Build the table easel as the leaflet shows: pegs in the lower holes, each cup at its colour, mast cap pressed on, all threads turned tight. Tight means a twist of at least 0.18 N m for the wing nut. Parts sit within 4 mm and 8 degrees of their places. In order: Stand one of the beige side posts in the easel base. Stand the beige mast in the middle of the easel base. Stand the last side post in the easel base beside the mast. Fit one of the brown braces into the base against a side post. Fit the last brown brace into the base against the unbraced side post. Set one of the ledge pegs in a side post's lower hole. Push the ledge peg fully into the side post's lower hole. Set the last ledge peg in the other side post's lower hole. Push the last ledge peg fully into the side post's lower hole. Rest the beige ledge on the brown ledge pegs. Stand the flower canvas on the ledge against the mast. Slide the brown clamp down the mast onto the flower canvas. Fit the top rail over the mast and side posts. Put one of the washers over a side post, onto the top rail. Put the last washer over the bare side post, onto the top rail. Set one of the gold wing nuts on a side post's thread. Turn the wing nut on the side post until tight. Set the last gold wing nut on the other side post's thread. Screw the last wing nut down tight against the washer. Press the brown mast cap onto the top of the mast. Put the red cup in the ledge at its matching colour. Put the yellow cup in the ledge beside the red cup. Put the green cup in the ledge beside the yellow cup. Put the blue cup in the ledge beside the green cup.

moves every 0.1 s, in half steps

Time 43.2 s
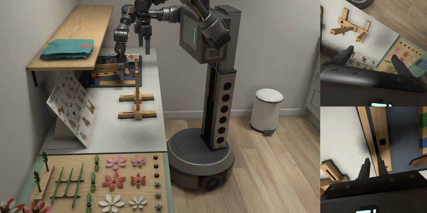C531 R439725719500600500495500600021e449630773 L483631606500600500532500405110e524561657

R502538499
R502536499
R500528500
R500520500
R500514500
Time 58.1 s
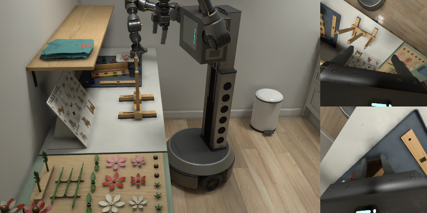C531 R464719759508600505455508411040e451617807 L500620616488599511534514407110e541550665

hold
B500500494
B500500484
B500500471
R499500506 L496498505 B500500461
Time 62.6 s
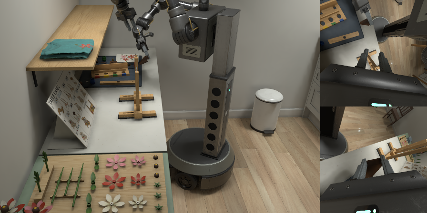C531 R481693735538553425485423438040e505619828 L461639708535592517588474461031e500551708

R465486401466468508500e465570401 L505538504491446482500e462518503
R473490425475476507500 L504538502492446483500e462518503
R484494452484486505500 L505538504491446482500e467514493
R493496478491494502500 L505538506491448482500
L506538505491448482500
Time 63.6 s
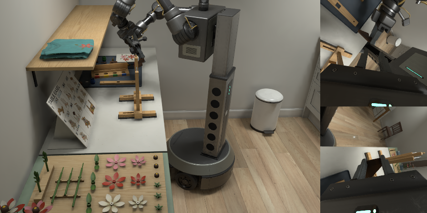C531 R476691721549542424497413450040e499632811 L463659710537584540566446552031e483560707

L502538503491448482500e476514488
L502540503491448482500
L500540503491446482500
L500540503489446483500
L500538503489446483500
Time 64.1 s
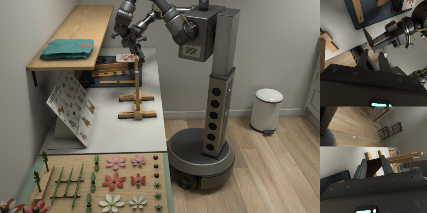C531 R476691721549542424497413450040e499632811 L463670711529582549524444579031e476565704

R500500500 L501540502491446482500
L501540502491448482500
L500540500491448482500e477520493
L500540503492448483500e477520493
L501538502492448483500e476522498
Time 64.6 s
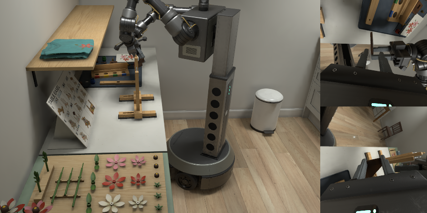C531 R476691721549542424497413450040e499632810 L463681711518582554474451583031e469571703

L500534500491454484500e480522503
L500526500493466488500
L500516500497478492500
L500508500498488497500
hold
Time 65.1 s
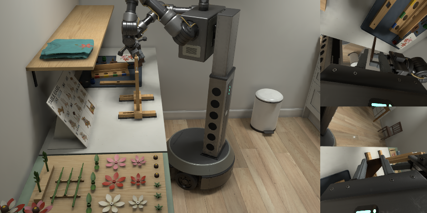C531 R476691721549542424497413450040e499632810 L463686711512583554451457576031e465575703

hold
hold
hold
L500502503
L502508506
L503514510
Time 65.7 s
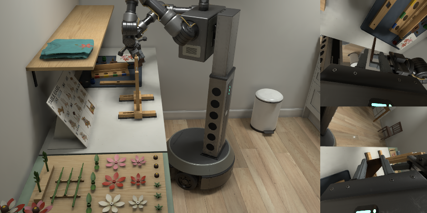C531 R476691721549542424497413450040e499632810 L463687712511584554452457576031e465575704

L502520513
L503528518e483534523
L503532520e479548539
L504534522e481548535
L504534522500498500500e484540522
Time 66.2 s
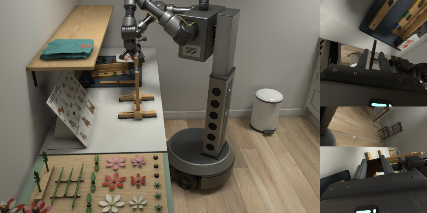C531 R476691721549542424497413450040e499632810 L464695717512583554451458576031e461584711

L504532522e486538515
L505528519
L502520513
L502514509
hold
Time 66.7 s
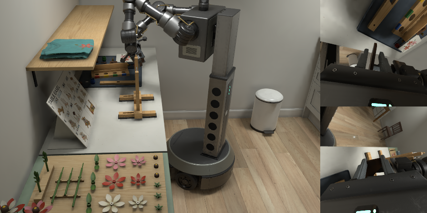C531 R476691721549542424497413450040e499632810 L465701721511583554451458576031e458591715

L501502502503500500469
hold
L500500500500500500500
hold
hold
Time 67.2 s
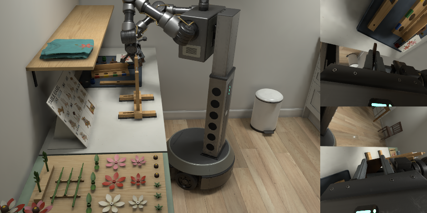C531 R476691721549543424497413450040e499632810 L464701721511583555451457576007e458591715

hold
hold
hold
R500500500500500500516
hold
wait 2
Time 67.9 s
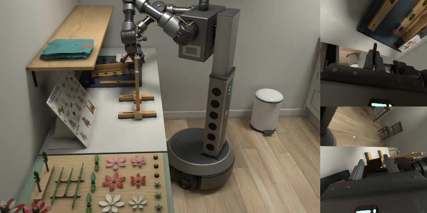C531 R476691721549543424497413450056e499632810 L464701721511583555451457576007e458591715

R500498503
R494494509
R489486521
R481474535
R477456545500500497500
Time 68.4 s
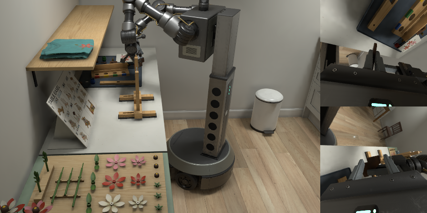C531 R473687726549542424497413450056e499631813 L464701721511583555451457576007e458591715

R476438554
R478420557501498494500 L498498494
R482406556502498493500 L491498484
R487412545502498493500 L476498468498500501500
R493436530501498494500 L460498447498500504500
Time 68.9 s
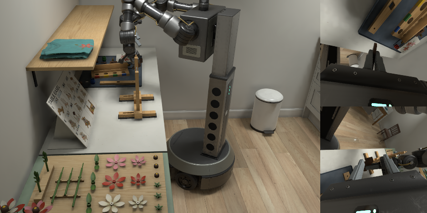C531 R468666740551541425494414449056e502622821 L461700716511584554451457576007e457591712

R496466515 L448498429499500506500
R498486507 L437498410502498509500
L437496400506496511500
L442496394510492513500e477508374
L453496392512490516500e486508360
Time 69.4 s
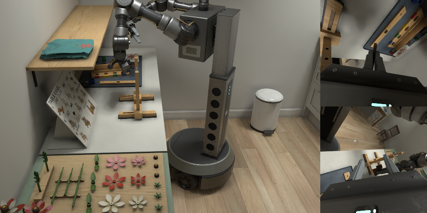C531 R467663742552541425493414449056e503621822 L445700692501581558453449572007e451592689

L465500391512492516500e502502348
L479508390505496514500e511506369
L494516389496502511500
L508526388482510506500
L521538391471518502500
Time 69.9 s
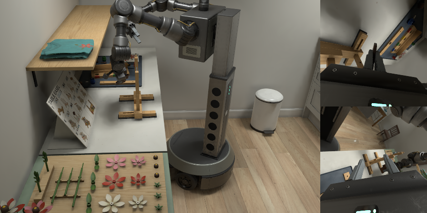C531 R467663741552541425493414449056e503621822 L443704662495583556460447575007e451596660

L531546391460524497500
L537548389455528497500
L540548387451530495500
L541550386451530495500
L536544395454528495500
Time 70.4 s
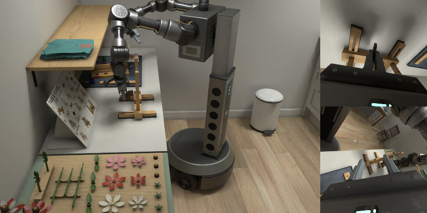C531 R467663741552541425493414449056e503621822 L452717633508598518481483597007e446607666

L529536413462524496500
L520526440473516498500
L511522472486508498500
L507518492e497514500
L503514500
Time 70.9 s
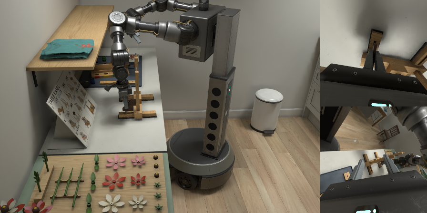C531 R467663741552541425493414449056e503621822 L456723622511599501490500600007e442617670

L503510500
L501506502
hold
hold
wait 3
L502504499
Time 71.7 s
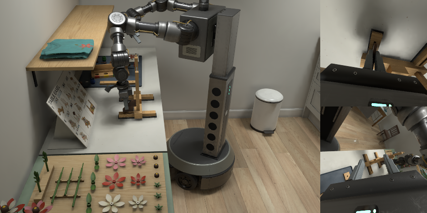C531 R467663741552541425493414449056e502621822 L456724622511599501490500600007e442618670

L502508499498500501500
L502510499
L500510500
L500512500
L500500500
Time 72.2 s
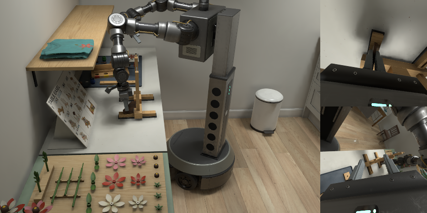C531 R467663742552541425493414449056e502621822 L456726622510599500490501600007e442620670

hold
L500500500
hold
hold
hold
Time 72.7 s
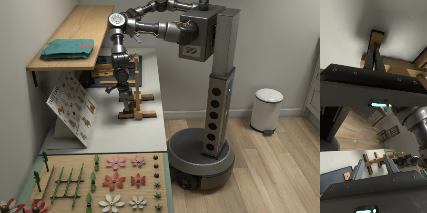C531 R467663741552541425493414449056e502621822 L457726622510599501490500600007e442619670

hold
hold
L500502500
L500504500
L500506500
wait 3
L498506501
hold
L501504502
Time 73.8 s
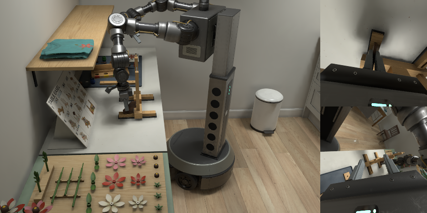C531 R468663742552541425493414449056e502621822 L457726622510599500490501600007e442620670

L501506502
hold
L502506499
hold
L500506497
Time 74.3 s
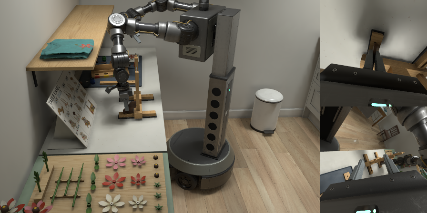C531 R468663742552541425493414449056e503621822 L457726622510599501490500600007e442620670

hold
L498506497
L500502497
L502500499
L503502500500500500500
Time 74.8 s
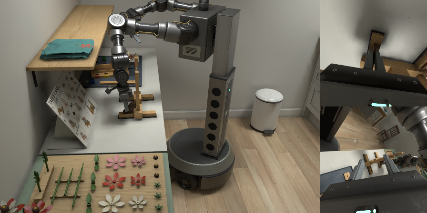C531 R467663742552541425493414449056e503621822 L456727622510600501490500600007e442620669

L501504502
L500506500
L500504500501500502500
L500504500
L500504500
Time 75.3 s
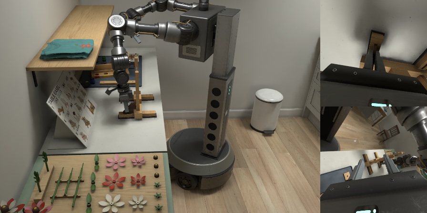C531 R467663741552541425493414449056e502621822 L456728622509600502490499600007e442621668

L500506500
L500504500
L500504500
L501504502
L501506502
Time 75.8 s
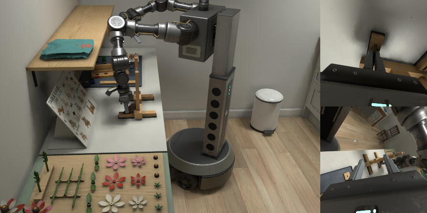C531 R467663741552541425493414449056e502621822 L457730622509600502490499600007e442622668

L500506500
L500506500
L500506500
L500508500502500499500
hold
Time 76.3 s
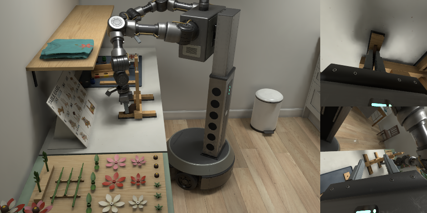C531 R468663742552541425493414449056e502621822 L457730622510599502490499600007e442623668

hold
L500506500
hold
hold
L499500498
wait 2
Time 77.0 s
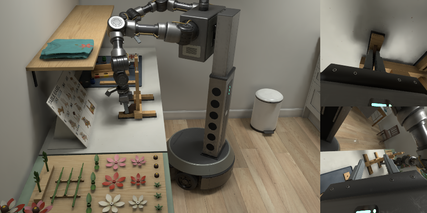C531 R467663741552541425493414449056e503621822 L456730622510599503490498600007e442623668

hold
hold
L500502500500500500513
hold
hold
hold
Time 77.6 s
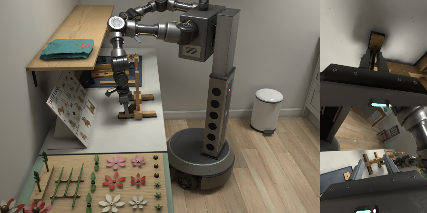C531 R467663741552541425493414449056e503621822 L456730622510599503490498600020e442623668

R504498499 L501496502
R509492496 L501490502
R519482488 L500482500
R534470479498502501500 L497470500
R548458471 L495456494
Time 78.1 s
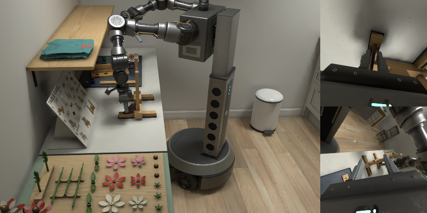C531 R471659739551540424493414449056e504617824 L456727622510599503490498599020e442620668

R557450466498502501500 L495444484498502501500
R556450468 L493438468496504501500
R543462475 L494440452496506501500
R524478485500502500500e509472498 L494450446497506500500
R508490494e505484496 L496466455497506500500
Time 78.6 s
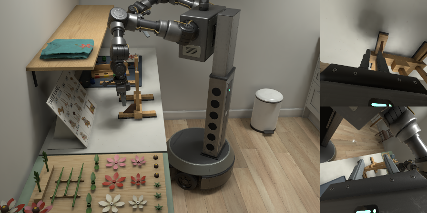C531 R483649732550540423493414450056e507606827 L454712613510600500494501600020e445611666

R502498499500500500500e502496499 L497480470
hold
hold
L500498500
hold
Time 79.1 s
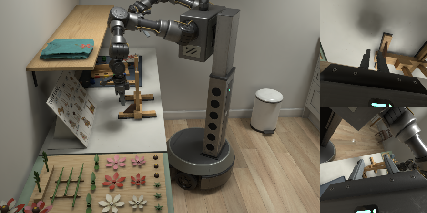C531 R483649732550540423493414450056e508606827 L454709609510600499495502600020e445609663

L500500500
B500500501
B500500505
B500500511
B500500517
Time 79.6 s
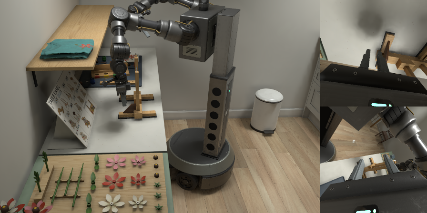C531 R483649730551540424494414450056e506606826 L457709606510600499493502600020e446609662

B500500522
R500500497 L502500496 B500500527
B500500532
B500500537
B500500541
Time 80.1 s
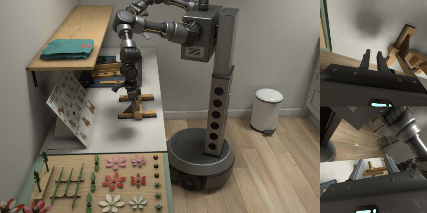C531 R484649718560540431500414449056e496606817 L472709592510600500482502598020e455609647

R502500499 B500500546
B500500551
B500500556
L502500499 B500500559
R502498499 L503500500 B500500563
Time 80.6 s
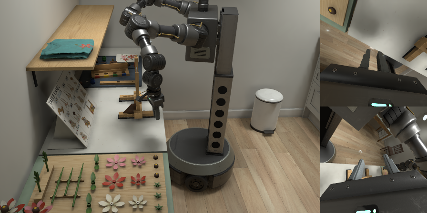C531 R489649699573540445510414450056e481606799 L503709573510600502462502592020e474609624

L503500500 B500500566
B500500569
B500500572
B500500575
B500500578
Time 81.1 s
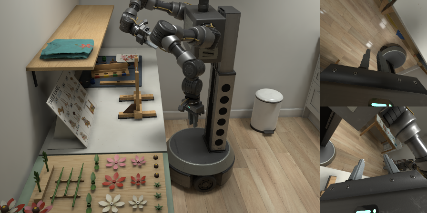C531 R501649675585540467523414455056e467606770 L549709558509600505438502579020e506609600

B500500580
B500500582
R501500502 B500500585
L503500500 B500500584
B500500586
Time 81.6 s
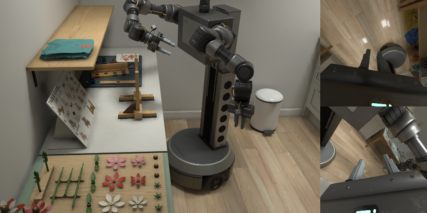C531 R522649653591540495536414464056e460606734 L604709557507600507417502556020e550609584

B500500586
B500500588
B500500587
B500500586
B500500585
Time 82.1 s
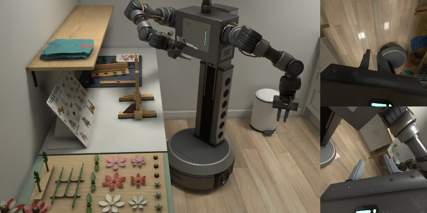C531 R551649639588540524546414478056e466606695 L659710574504600509403502526020e599609582

B500500585
B500500583
B500500581
B500500578
B500500577
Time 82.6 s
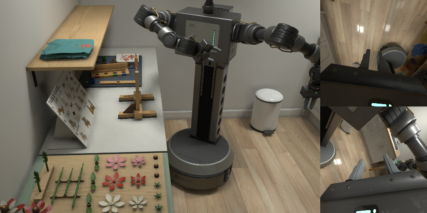C531 R580649635577540550550414493056e482606662 L703710606501600510400502495020e644609595

B500500574
B500500570
B500500566
L497498500 B500500563
B500500559
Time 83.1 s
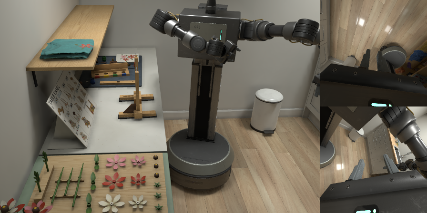C531 R605649638561540568550414506056e504606639 L731709641499600510405502470020e677609617

B500500556
B500500551
B500500547
B500500543
R497500500 L499498498 B500500538
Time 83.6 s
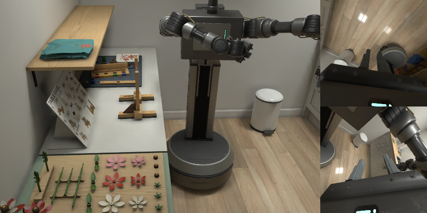C531 R621649644548540578549414515056e523606626 L744709670497600509412502453020e697609637

B500500532
B500500528
B500500522
L499500498 B500500516
R497500500 B500500511
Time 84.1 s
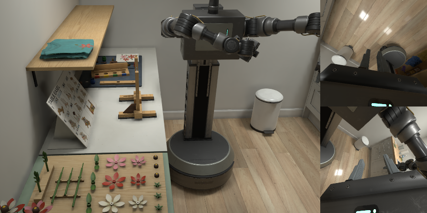C531 R628649648541540582547414519056e533606621 L749709684496600509416502446020e706609649

B500500507
B497500502
B488500500
R498498501 L498498501 B474500500
B460500500
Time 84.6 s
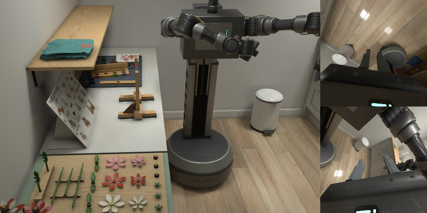C531 R628649654540540582547414519056e534606626 L749710692496599510416502445020e706609656

B450500500
R498496511 B443500500
B441500501
B440500501
B446500500
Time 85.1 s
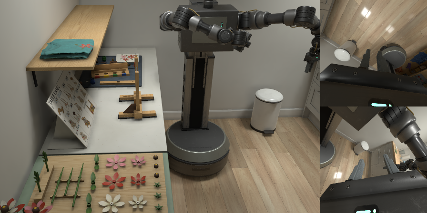C531 R626649687540540582547414519056e532606656 L747709724496600509417502445020e704609686

B454500500
B466500500
B480500500
B493500499
B500500493
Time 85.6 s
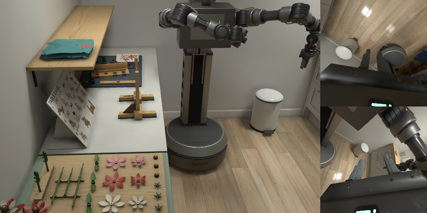C531 R625649700540541582547414520056e531606672 L746709737496600509416502445020e703609702

B502500484
B501500474
L496496501 B500500465
B499500457
R497500500 B500500449
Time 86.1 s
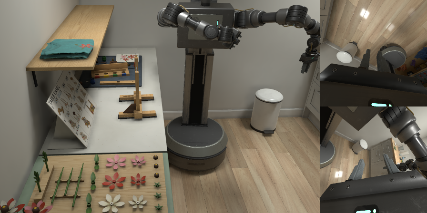C531 R614649694550541576549414514056e519606677 L738709716497600509410502456020e693609688

L500500497500502500500 B500500442
R498500497 B500500435
L497498500 B500500431
L496498501 B500500426
B500500421
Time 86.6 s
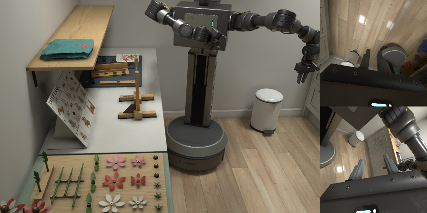C531 R590649686568540561551414500056e495606694 L716709676500600510402501481020e667609662

R498500501 B500500419
B500500418
B500500420
B500500419
B500500422
